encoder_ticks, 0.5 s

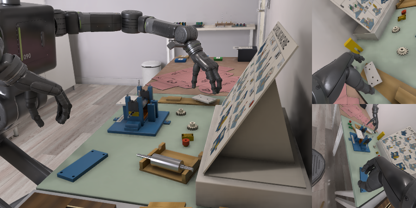R joints 74 97 -68 133 101 -51 -17, 343 -296 122, 0 0 -100, 64 77 0, 30, tips 15 25 125, 21 69 126, 4 69 125, -13 70 121, -28 72 110. L joints 94 38 -96 67 94 -44 -6, 671 209 60, 1 -1 -100, -84 55 -2, 95, tips 15 8 124, 24 -102 125, 7 -102 125, -10 -40 66, -21 -39 59. Torso joints 204. Base. Camera 805 -881 402, -27 90 -34, 96 27 -5
2885,3150,1277,3561,3202,1468,1850,30,15,25,125,21,69,126,4,69,125,-13,70,121,-28,72,110,3117,2483,961,2816,3115,1550,1985,95,15,8,124,24,-102,125,7,-102,125,-10,-40,66,-21,-39,59,204,0,0,2048

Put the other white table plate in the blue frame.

2885,3149,1277,3560,3202,1467,1850,29,15,25,125,21,69,126,4,69,125,-13,70,122,-28,72,110,3099,2478,961,2807,3109,1565,1979,95,15,8,124,24,-103,126,7,-102,125,-10,-40,66,-21,-39,59,204,0,0,2048
